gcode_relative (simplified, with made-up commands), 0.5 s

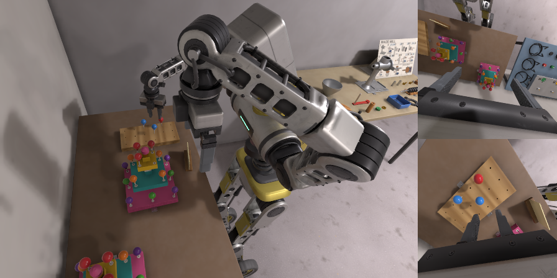R 369 -405 175, -5 -3 -100, -88 48 3, 36. L 345 209 606, 0 0 -100, 0 100 0, 110. Base. Camera 451 529 962, -27 -65 -71, -95 29 9

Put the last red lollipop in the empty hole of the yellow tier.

T1 G91 G1 X-28.9 Y-67.9 Z-65.7 A-1.4 B-0.4 C-13.2 S36.4
